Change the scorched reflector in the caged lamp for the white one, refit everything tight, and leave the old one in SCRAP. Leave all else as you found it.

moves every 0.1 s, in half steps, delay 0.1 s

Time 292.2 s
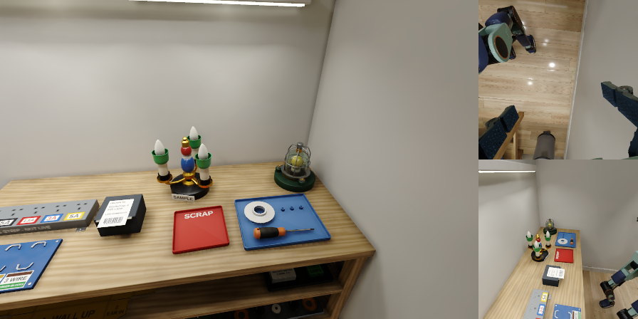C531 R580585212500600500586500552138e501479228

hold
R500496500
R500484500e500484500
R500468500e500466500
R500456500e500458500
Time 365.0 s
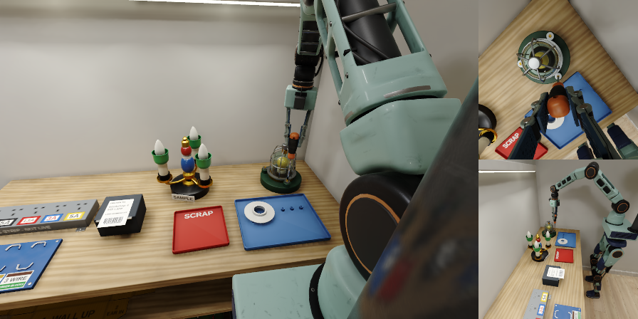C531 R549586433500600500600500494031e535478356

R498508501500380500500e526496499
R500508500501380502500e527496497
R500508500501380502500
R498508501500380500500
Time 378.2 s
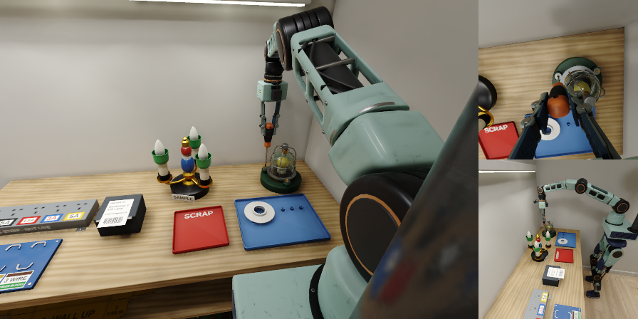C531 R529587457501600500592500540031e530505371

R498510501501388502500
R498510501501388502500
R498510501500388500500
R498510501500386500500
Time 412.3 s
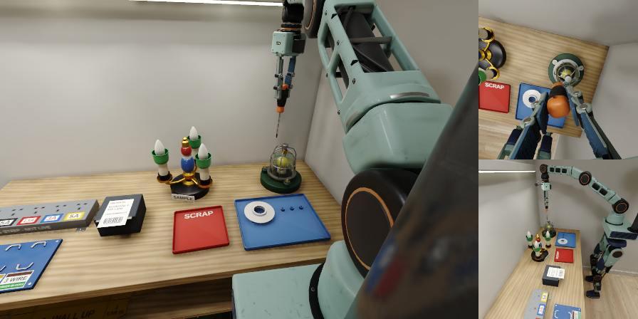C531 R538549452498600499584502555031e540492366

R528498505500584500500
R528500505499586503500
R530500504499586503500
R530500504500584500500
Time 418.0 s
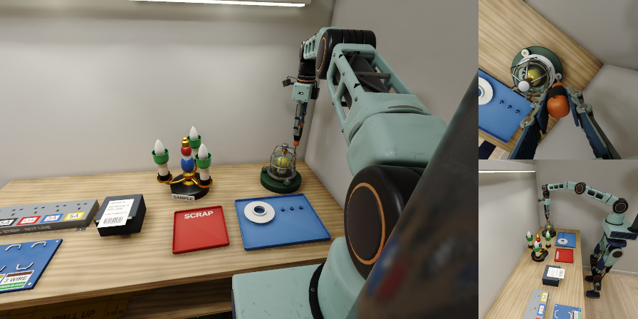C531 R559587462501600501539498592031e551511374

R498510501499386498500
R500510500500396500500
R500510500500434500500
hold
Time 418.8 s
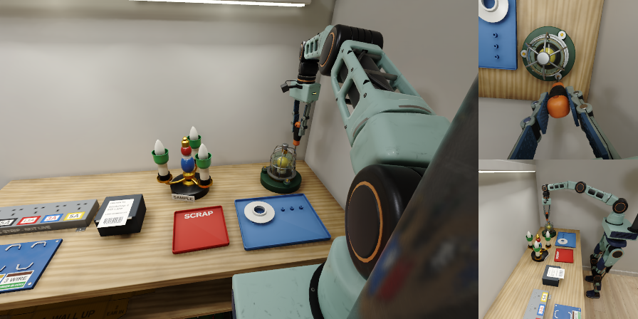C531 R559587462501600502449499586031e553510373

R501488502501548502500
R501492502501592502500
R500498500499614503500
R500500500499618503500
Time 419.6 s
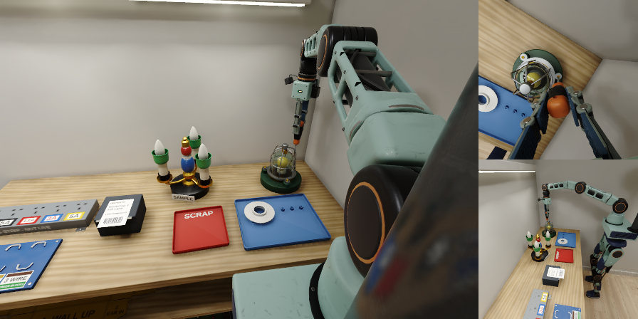C531 R560586462500600502566499575031e551510373

R500500500499618503500
R501502497501618502500
R502498499501618502500
R502498499501618502500
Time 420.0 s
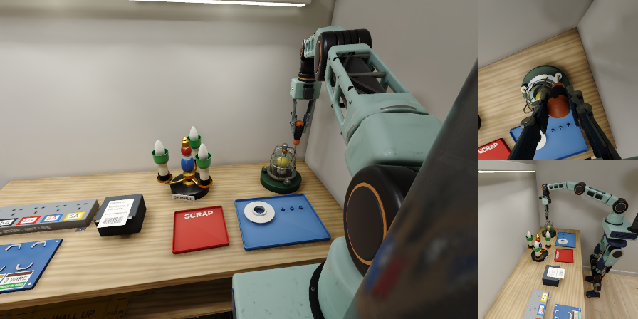C531 R560586462500600501600500495031e550511374

R500502500501616502500
R499500498501616502500
R500498500501618502500
R500500500501618502500
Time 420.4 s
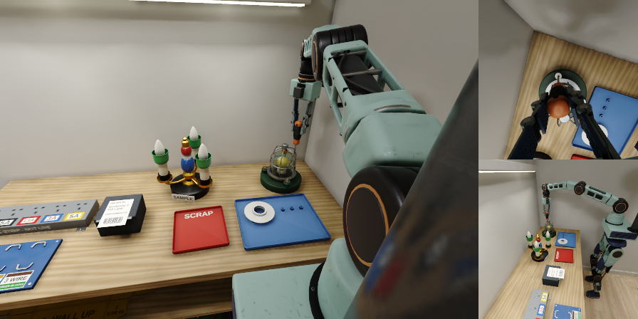C531 R560586462500600502550501414031e548510374

R500502500501618502500
R500498500502618504500
R499498498502618504500
R501500497499618503500
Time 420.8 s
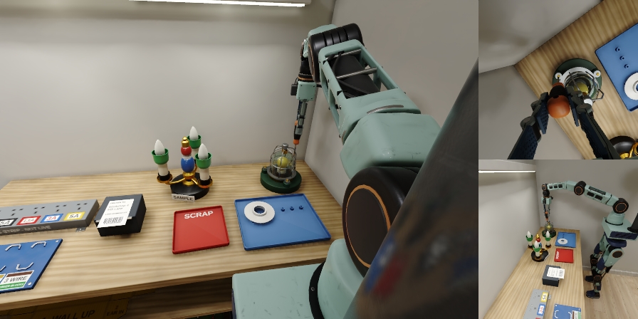C531 R560586462500600502464502407031e546510374

R500500500499616503500e486512504
R500502500501610502500
R498510501500568500500
R500516500500516500500
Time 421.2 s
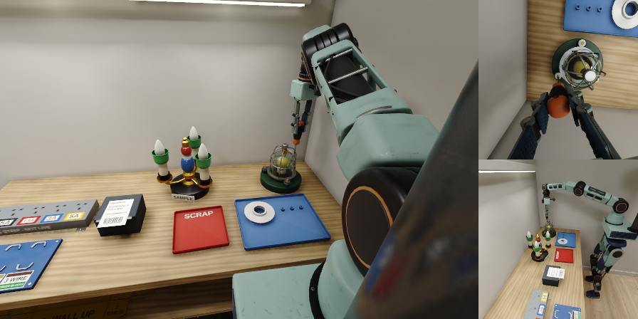C531 R560586462500600502410501457031e544511374

R503514501499454498500
R500510500499406498500
R503510501499386498500
R503510501499380498500
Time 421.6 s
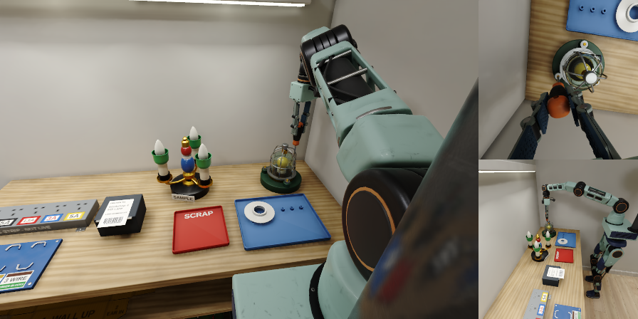C531 R560587462501600502423502436031e544512374

R503510501499380498500
R501510502499380498500
R501510502499380498500
R501510502499380498500
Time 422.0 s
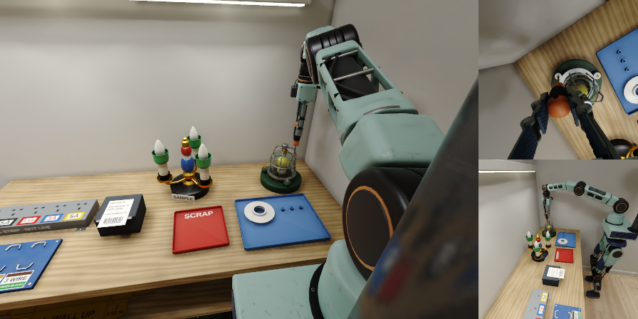C531 R560587462500600502512501401031e546511374

R501510502499378498500
R501510502499380498500
R501510502499382498500
R501510502499380498500
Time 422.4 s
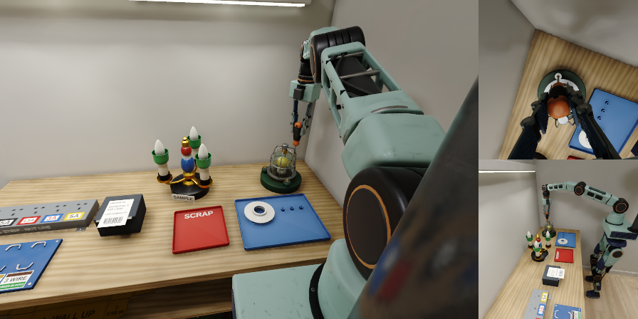C531 R560587462500600501579501438031e548511374

R499510503499378498500
R499510503499380498500
R501510502499380498500
R500510500500380500500
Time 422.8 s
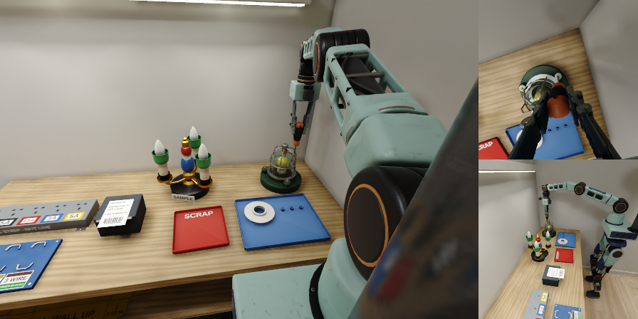C531 R560587462501600501597499522031e549512374

R500510500500380500500
R498510501499378498500
R498510501499380498500
R498510501499380498500
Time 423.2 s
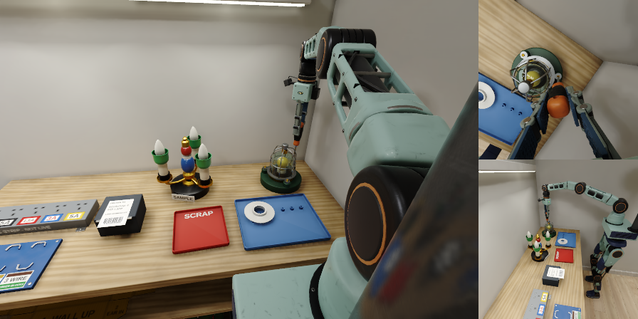C531 R560587462501600501543498590031e551511374

R500510500500380500500
R500508500500388500500
R500500500500428500500
R498490501500482500500
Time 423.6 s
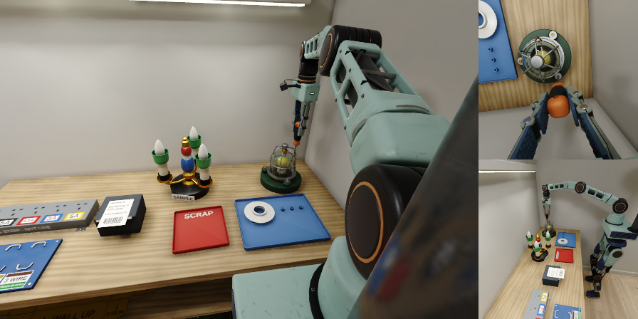C531 R560587462500600502454499589031e553510373

R498488501501544502500
R500492500501592502500
R501498502499614503500
R499500503499618503500
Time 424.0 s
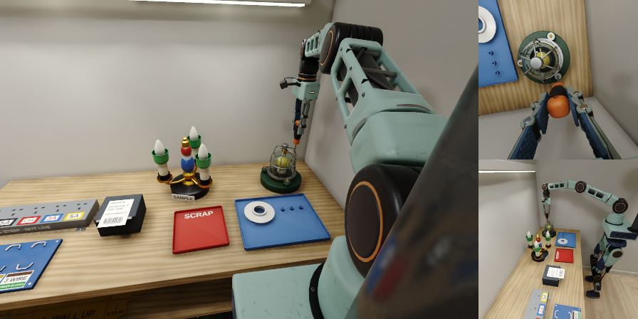C531 R560586462500600502483498599031e553509373

R500500500501616502500
R501500497501618502500
R502498499501618502500
R501500502501618502500
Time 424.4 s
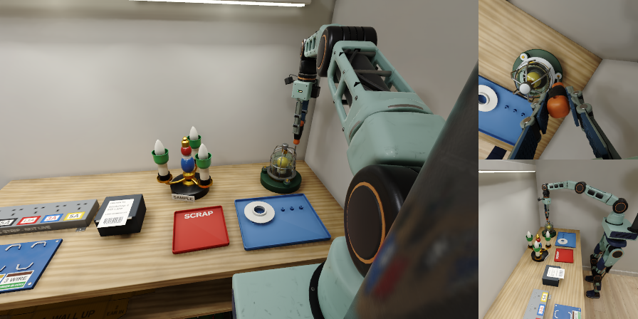C531 R560586462500600502566499575031e551510373

R501500502499616503500
R500500500499616503500
R502500499501618502500
R500498500501620502500
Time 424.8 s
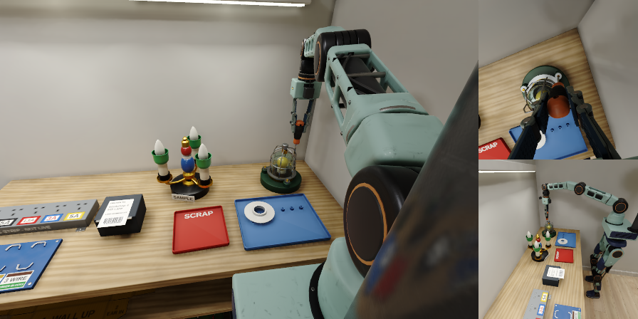C531 R560586462500600501600500496031e550512374

R501498497501618502500
R502502499501618502500
R500500500501618502500
R499500498501616502500
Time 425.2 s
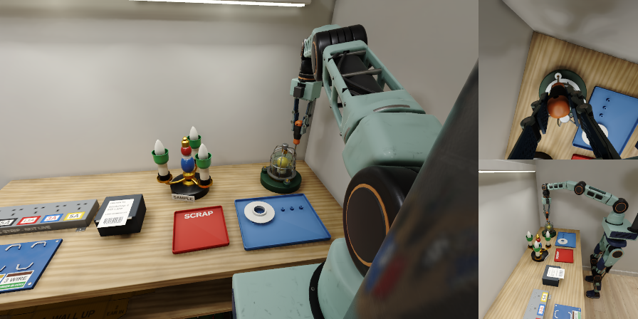C531 R560586462500600502550501413031e548511374

R500500500501618502500
R500498500501618502500
R499500498502616504500
R499500498502618504500
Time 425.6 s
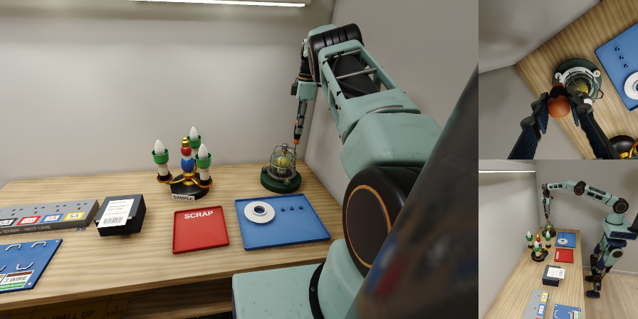C531 R560586462500600501475502403031e546511374

R500498500499618503500
R500500500498610501500
R500502500500568500500
hold
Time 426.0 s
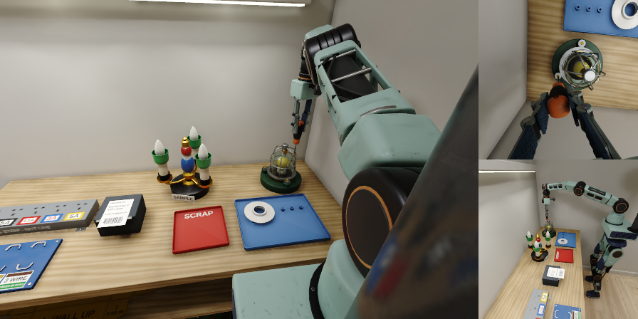C531 R560586462500600501407501463031e545511374

R500498500500504500500
hold
hold
R500508500
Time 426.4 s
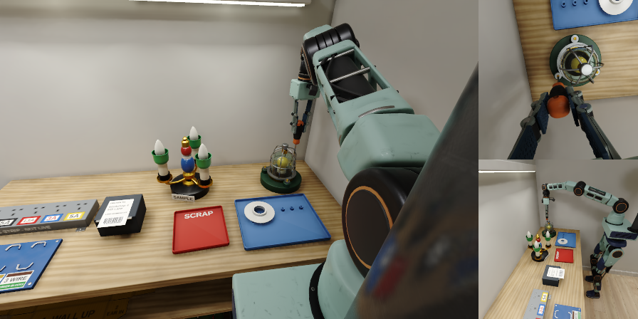C531 R560586462500600501405501468031e545511374

R500518500500492500500
R500516500500450500500
R500512500499406498500
R500510500499386498500
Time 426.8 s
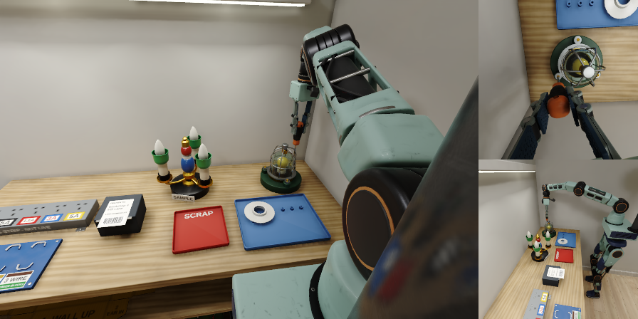C531 R560587462500600502412501453031e545511374

R503510501499380498500
R503510501499380498500
R503510501499380498500
R501510502499382498500
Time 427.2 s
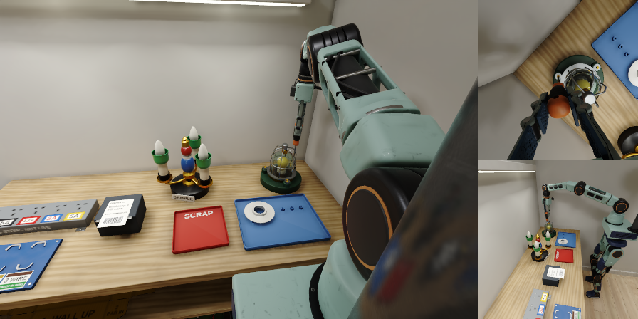C531 R560587462500600502480502402031e546511374

R501510502499380498500
R501510502499382498500
R501510502499380498500
R501510502499380498500
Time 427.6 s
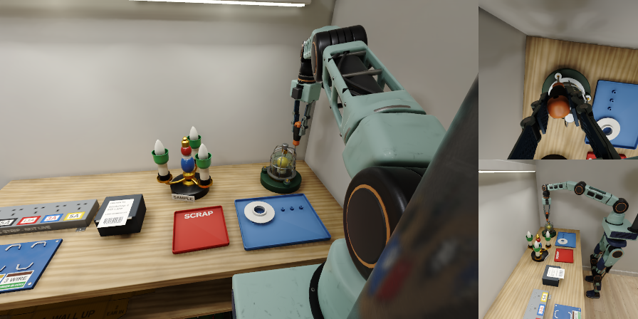C531 R560587462500600502572501430031e549511374

R501510502499382498500
R501510502499382498500
R499510503499382498500
R499510503499382498500
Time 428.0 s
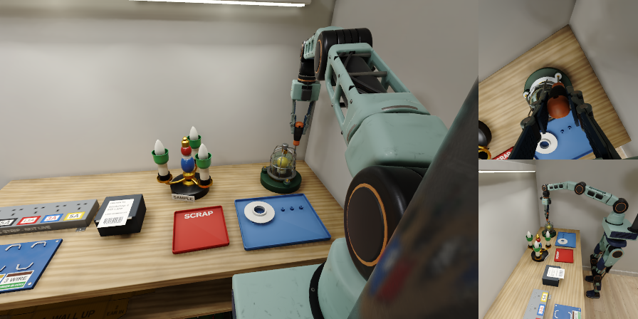C531 R560587462500600501600500501031e550511374

R500510500499380498500
R500510500500380500500
R500510500500380500500
R498510501499382498500
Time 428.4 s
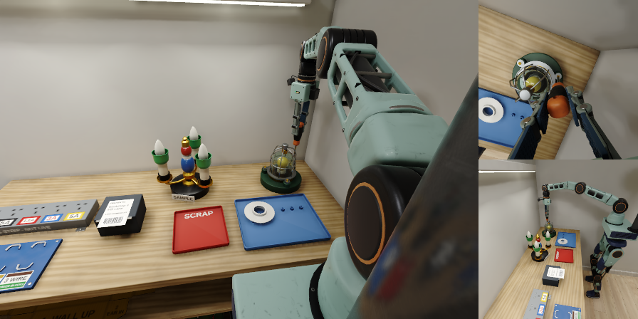C531 R560587462500600502562499578031e552511374

R498510501499382498500
R500510500500380500500
R500508500500390500500
R500498500500428500500
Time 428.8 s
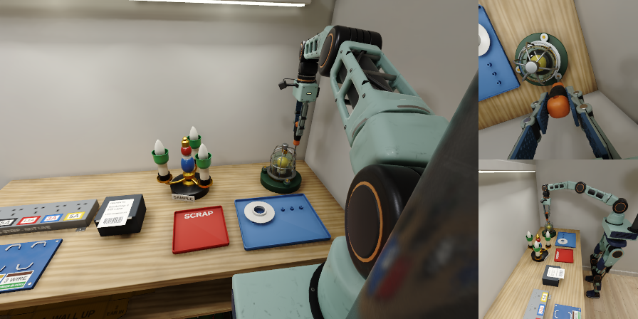C531 R559587462501600502479499598031e554510373

R498490501500482500500
R500488500501546502500
R500492500501594502500
R501498502499614503500
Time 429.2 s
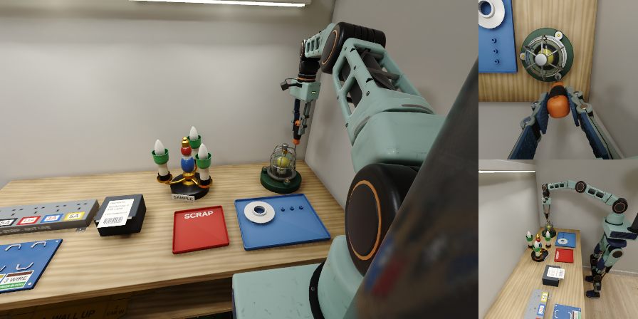C531 R559586462500600502473498596031e554509373

R499500503499618503500
R500500500501618502500
R502500499501616502500
R502498499501618502500
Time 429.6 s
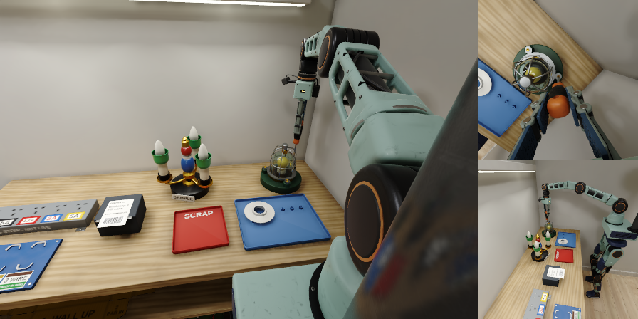C531 R560586462500600501557499582031e552510373

R500500500501620502500
R500500500501616502500
R502500499501618502500
R502500499500618504500
